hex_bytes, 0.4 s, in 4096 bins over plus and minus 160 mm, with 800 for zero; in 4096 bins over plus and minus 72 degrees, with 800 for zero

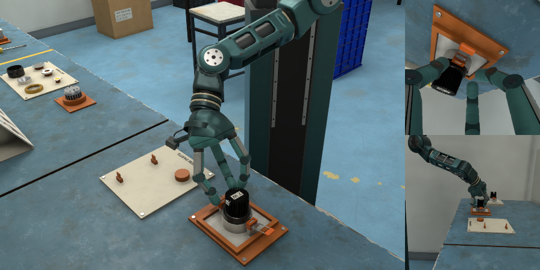R 32 496 583, 35 84 -42, 76 0 65, 34, tips 0 -48 157, 12 7 152, -12 7 152. Base. Camera 555, -3 54 84, 100 5 0

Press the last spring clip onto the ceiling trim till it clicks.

800800800800800800D0C8008447D9800800800800800800800800800
